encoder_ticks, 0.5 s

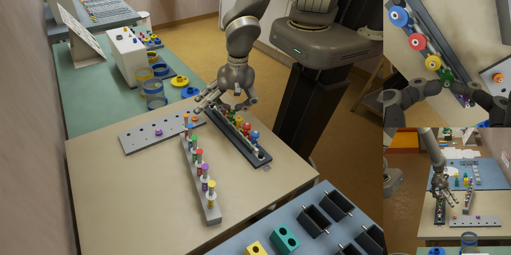R joints -38 26 -20 135 18 26 19, 409 122 100, -1 1 -100, 88 -48 -1, 13, tips 0 -20 158, 30 120 161, 0 16 160, -30 124 157. Torso joints 871. Base. Camera 727 634 599, -22 -68 -70, -94 34 -4
1619,2344,1819,3585,2252,2342,2259,13,0,-20,158,30,120,161,0,16,160,-30,124,157,871,0,0,2048

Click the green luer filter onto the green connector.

1633,2361,1835,3583,2271,2324,2251,10,0,-18,158,30,123,158,0,15,160,-30,125,158,871,0,0,2048
